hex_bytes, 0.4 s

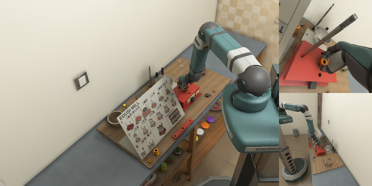R 187 1272 1274, 9 100 3, -43 2 90, 23, tips 13 27 124, 24 64 124, 6 66 125. Base. Camera 1378, -6 71 70, 100 8 0

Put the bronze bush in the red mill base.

80C8178079BC8237C2E97800800800800800800800800800800800800
